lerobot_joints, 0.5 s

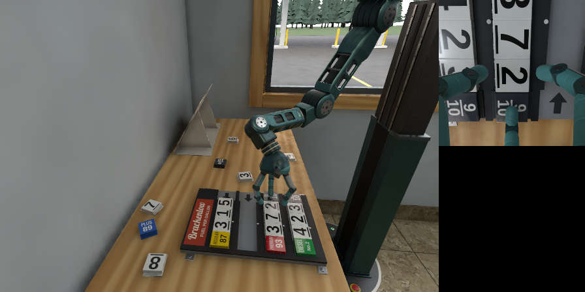R joints -34 29 60 47 -101 64, 396 348 54, -1 24 -97, 87 -48 -12, 68, tips 0 -42 152, 37 21 152, -36 21 152. Torso joints 812. Base. Camera 484 976 573, 12 -88 -47, -99 -13 -1
{"j1.pos": -34.2, "j2.pos": 29.2, "j3.pos": 60.4, "j4.pos": 47.5, "j5.pos": -100.7, "j6.pos": 63.9, "grip.pos": 46, "thumb_x.pos": 0.0, "thumb_y.pos": -42.3, "thumb_z.pos": 152.1, "index_x.pos": 36.9, "index_y.pos": 21.3, "index_z.pos": 152.0, "middle_x.pos": -36.1, "middle_y.pos": 20.9, "middle_z.pos": 152.0, "t1.pos": 812.2, "forward.pos": 0.0, "left.pos": 0.0, "turn_left.pos": 0.0}

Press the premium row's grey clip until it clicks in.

{"j1.pos": -34.5, "j2.pos": 30.5, "j3.pos": 54.5, "j4.pos": 46.9, "j5.pos": -97.5, "j6.pos": 60.8, "grip.pos": 47, "thumb_x.pos": 0.0, "thumb_y.pos": -42.4, "thumb_z.pos": 152.1, "index_x.pos": 36.5, "index_y.pos": 21.5, "index_z.pos": 152.0, "middle_x.pos": -37.4, "middle_y.pos": 21.4, "middle_z.pos": 152.8, "t1.pos": 811.8, "forward.pos": -0.1, "left.pos": 0.0, "turn_left.pos": 0.0}
